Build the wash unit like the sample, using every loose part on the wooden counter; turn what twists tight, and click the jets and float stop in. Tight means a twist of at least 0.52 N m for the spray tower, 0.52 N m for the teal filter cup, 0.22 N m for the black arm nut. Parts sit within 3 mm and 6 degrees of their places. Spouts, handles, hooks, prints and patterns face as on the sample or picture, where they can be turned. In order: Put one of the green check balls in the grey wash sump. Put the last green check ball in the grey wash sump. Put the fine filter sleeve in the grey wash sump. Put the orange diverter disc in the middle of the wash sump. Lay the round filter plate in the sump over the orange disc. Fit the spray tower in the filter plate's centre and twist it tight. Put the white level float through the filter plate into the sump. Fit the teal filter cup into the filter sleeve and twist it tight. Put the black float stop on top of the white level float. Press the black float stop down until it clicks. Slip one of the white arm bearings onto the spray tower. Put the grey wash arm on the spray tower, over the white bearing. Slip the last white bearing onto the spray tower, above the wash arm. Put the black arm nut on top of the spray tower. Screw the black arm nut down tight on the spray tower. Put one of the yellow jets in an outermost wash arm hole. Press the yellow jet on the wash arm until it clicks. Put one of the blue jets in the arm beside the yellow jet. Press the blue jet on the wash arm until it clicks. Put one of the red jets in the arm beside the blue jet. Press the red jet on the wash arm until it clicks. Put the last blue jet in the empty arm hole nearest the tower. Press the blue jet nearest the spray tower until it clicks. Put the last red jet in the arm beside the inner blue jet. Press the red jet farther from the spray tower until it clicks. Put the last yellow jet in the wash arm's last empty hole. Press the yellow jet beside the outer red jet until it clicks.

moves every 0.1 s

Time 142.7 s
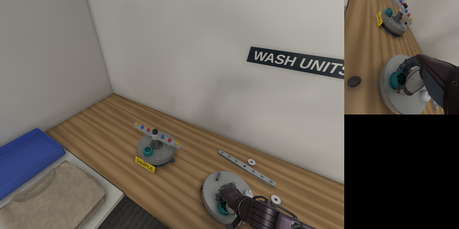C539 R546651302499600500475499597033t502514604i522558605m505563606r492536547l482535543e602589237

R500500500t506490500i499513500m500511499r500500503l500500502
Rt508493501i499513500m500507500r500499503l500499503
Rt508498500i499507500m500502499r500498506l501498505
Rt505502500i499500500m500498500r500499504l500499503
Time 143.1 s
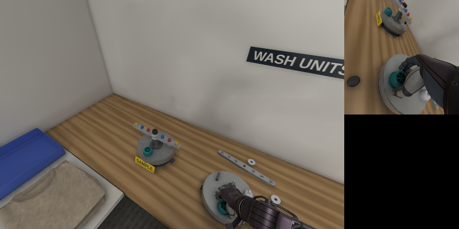C539 R546651302499600500476500597051t510507604i520571605m505571605r492535550l482534546e602589237

R498500500t503503500l500500503
Rr500500502l500500501
Rl501499502
Rr500500502
Rt500501500l500500501
Rr500500501l500500501
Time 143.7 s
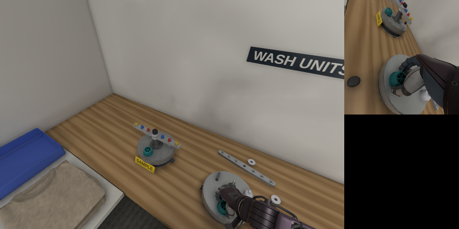C539 R546651302499600500476500597046t512510604i520569605m505569605r492534555l482533550e601589237

R499493499
R499481499500499500500
R501475489500495500500
R505480472500490499500
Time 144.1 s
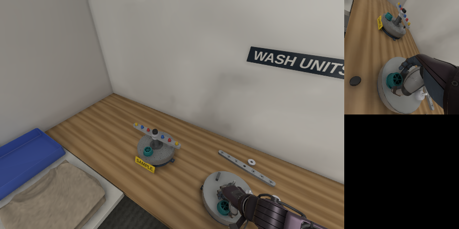C539 R546646301499600500473499596046t512510604i520569605m505569605r492534555l482532550e604585236

R509491457500487499500
R511502449500487500500e517485458
R511512447499487500500t500505500i500490500m500490500
R510519449499488500500
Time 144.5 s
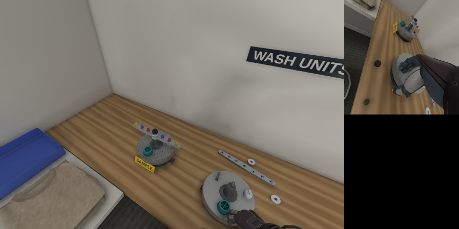C539 R551646280500600501454500589039t512512604i520564605m505564605r492534555l482532550e610579220

R508526456499488500500t500505500i500495500m500495500
R507536465500487500500t500504500i500497500m500497500
R505538478500489500500t500504500
R502533490499493500500
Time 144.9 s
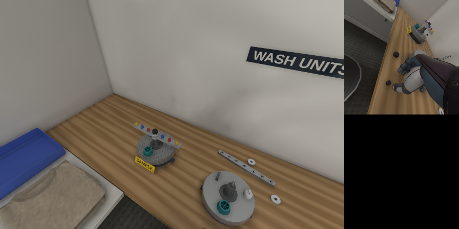C539 R554660267500600501441499581029t512517604i520559605m505559605r492534555l482532550e610581210

R499523498t500501500i501500500
R498511500t501508498i500495499m500495498r500500499l500500499
Rt500502500i500499500m500499500r499500500l500501500
Rt501509498i499495499m500495498r500500499l500500499
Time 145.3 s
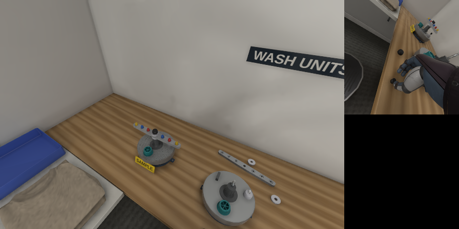C539 R554664267500600500440500580022t513522604i520556605m505557605r492534555l482533550e609583211

Rt500498501i500502501m500502501r500500501l500500501
hold
hold
Ri500501500
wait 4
R500500501
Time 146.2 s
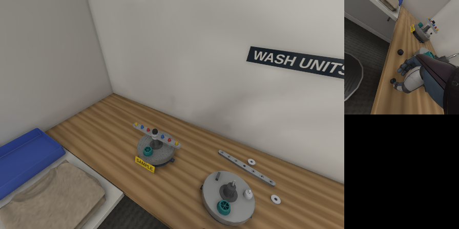C539 R554664267500600500440500580025t513520604i520558605m505558605r492534556l482533551e609583211

R501500501
hold
hold
hold
R499508500
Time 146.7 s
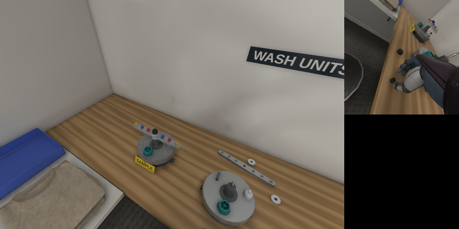C539 R554664267500600500440500580025t513520604i520558605m505558605r492534556l482533551e610583211

R499515500
R499519500
R499516501t500505500i500494500m500495500
R499510501501499500500
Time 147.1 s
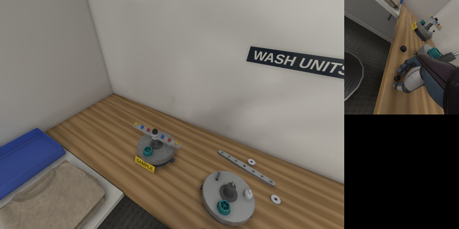C539 R554670267500600500440500580024t513521604i520557606m505557605r492534556l482533551e608587212

Ri500494500m500495500
R499500500t500504500i500494500m500495500
Rt500504500i500494500m500495500
Ri500494500m500495500
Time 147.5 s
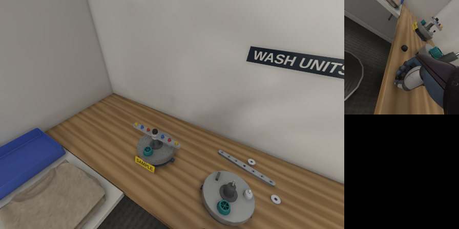C539 R554671267500600500439499579011t513526604i520549606m505551605r492534556l482533551e608588212

Rt500504500i500494500m500495500
Rt500499500i500499499m500495500
Rt500502499i499497499m500499499
Rt501509497i499495498m500497498r500500499l501500499
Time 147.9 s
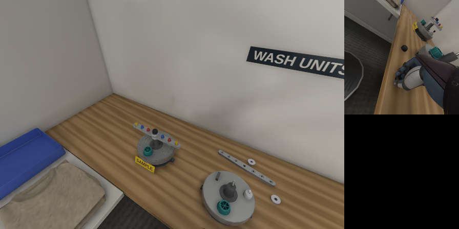C539 R554671267500600500439499579008t513525605i520546606m505547606r492534556l482533551e608588212

Rt501517494i498492497m500495496r500500497l501500498
Rt501517495i498492497m500494497
Ri498492497m500493497l501500498
Rr500500498l501500498
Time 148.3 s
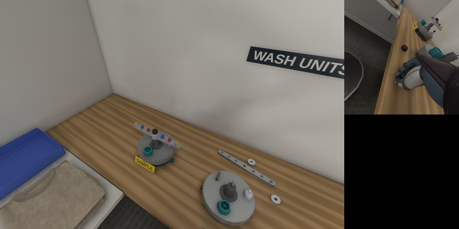C539 R554671267500600500439499579005t513529604i520546606m506547605r492534553l483533549e608588212

R500493502500501499500t502515495i498491497r500500498
R501480506500502499500m499492496r500500498l500500498
R505470515500503500500
R510465527499503500500r500500498l500500498e509471518
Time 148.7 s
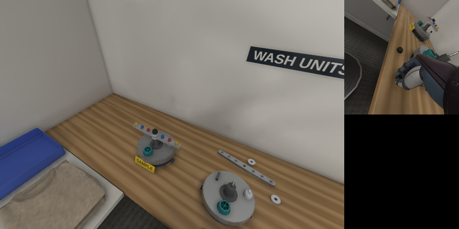C539 R555666268500600501441500580005t513529604i520546606m506547605r492534551l483533547e609584212

R514467537499504500500e507470527
R516469543500504500500e504470531
R516472545500504500500r500501498l500501498
R517473546500504500500
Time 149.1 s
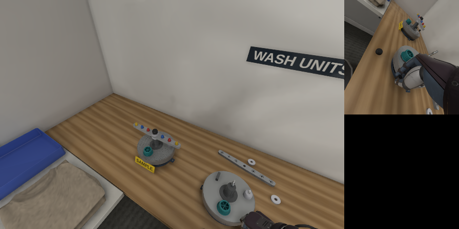C539 R562652285500600500446500584005t513529604i520545606m506547605r492534549l483533545e611572224

R517474546500504500500
R517474546500504500500
R517476546500504499500r499501499l500501499e492478528
R517480546500505499500e492492521
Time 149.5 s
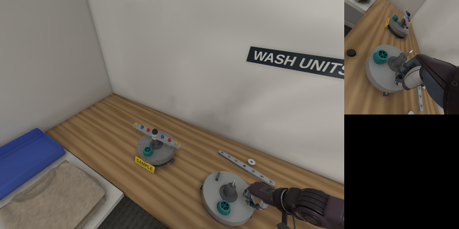C539 R570642304500600500450500587005t513529604i520545606m506547605r492535548l482534543e609560237

R513492536500504500500t502516494i498491496e493504516
R507508520t502517494r500501499l500501500
R502513508501501500500
R500508502
